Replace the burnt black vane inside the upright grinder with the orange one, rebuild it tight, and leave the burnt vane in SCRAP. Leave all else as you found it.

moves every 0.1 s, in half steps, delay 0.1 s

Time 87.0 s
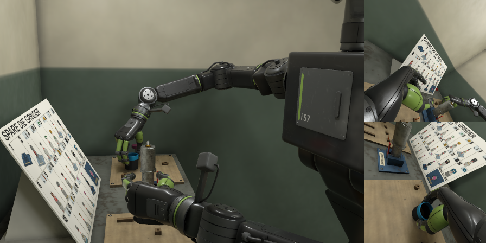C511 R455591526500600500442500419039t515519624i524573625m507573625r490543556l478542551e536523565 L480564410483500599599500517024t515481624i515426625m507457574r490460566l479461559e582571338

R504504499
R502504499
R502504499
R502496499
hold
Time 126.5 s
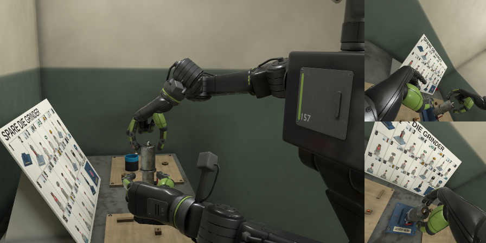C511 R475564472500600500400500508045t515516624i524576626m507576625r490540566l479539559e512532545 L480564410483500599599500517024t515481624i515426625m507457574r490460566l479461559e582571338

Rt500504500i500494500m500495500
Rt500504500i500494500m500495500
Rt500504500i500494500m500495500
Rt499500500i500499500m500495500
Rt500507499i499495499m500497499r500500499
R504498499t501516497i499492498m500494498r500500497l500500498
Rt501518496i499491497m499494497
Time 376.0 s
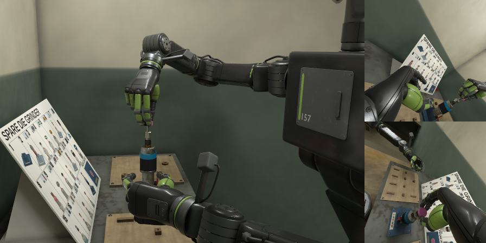C511 R475546472500600500462500408018t514528624i525562626m507562625r490540558l479540553e520520555 L480564410483500599599500517024t515481624i515426625m507457574r490460566l479461559e582571338

R504506499503596501500
R504506499501596502500i497489496r499501499l500501499
R504506499500598500500e463492465 Le499500498
R502506499502604499500
R502506499503592501500t502512497i499493498m499495498
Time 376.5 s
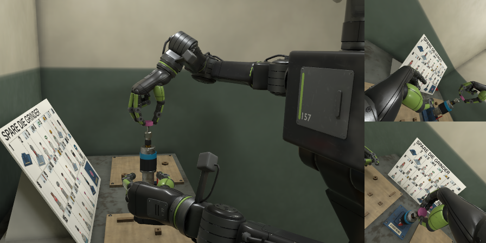C511 R475546472500600499403500475019t514528624i524562625m507562625r490541557l478542551e518517553 L480564410483500599599500517024t515481624i515426625m507457574r490460566l479461559e582571338

R504506499503552501500t500502500i500499500m500499500
Rt500498500i500502500m500502500
Rt500497500i500504500m501504500
Rt501493500i500510500m500509500r500500502l500499501
Rt501492500i500511500m500510500l500498504
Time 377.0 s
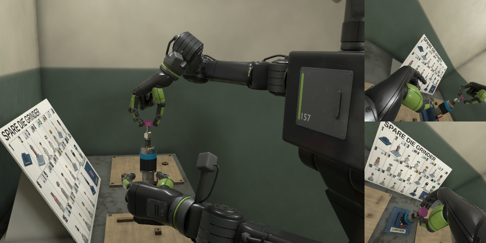C511 R475547472500600500400500508025t514525624i524565625m507565625r490541557l478542551e511516545 L480564410483500599599500517024t515481624i515426625m507457574r490460566l479461559e582571338

Rt501496500i500507500m500507500r500499506l501498505
Rm500502500r500499504l501499503
R502496499500482500500t500501500l501500502
R502496499499440498500r500500502l500500502
R504496500499408498500i499499500
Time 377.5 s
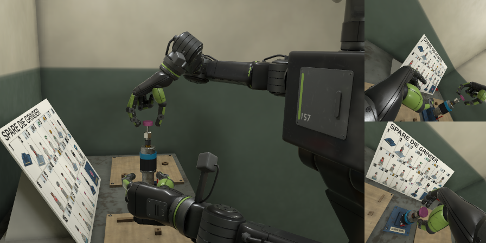C511 R475547472500600500400500496038t515520624i524574626m507573625r490540562l479540556e512516546 L480564410483500599599500517024t515481624i515426625m507457574r490460566l479461559e582571338

R503496503498400501500r500500502l500500502
R501494502496402501500r500500502
R502496499498404501500r500500502l501500501
R501496497498404501500l501500501e503500503 Le497500499
R501496497497404499500
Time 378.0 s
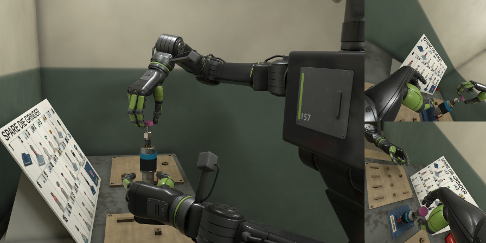C511 R475547472500600501443501418038t515520624i523573626m507573625r490540566l479539559e522519556 L480564410483500599599500517024t515481624i515426625m507457574r490460566l479461559e582571338

R502494499497402499500
R502496499497398499500
R502496499498394501500
R504496499500390500500e439502429
R504496499500390500500
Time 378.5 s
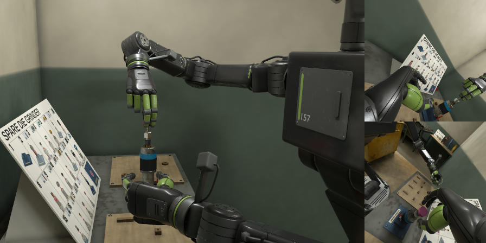C511 R475546472500600499536499407038t515520624i523573626m507573625r490540566l479539559e513521547 L480564410483500599599500517024t515481624i515426625m507457574r490460566l479461559e582570337

R503494497500414500500
R504496499500458500500
hold
hold
hold
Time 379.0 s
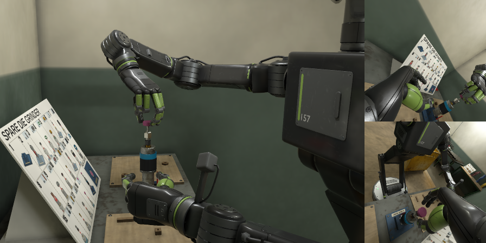C511 R475546472500600499576499435038t515520624i523573626m507573625r490540566l479539559e504521535 L480564410483500599599500517024t515481624i515426625m507457574r490460566l479461559e582570337

hold
R501498497t500505500i500495500m500496500
hold
Rt500505500i500494500m500496500
Rt500504500i500494500m500496500
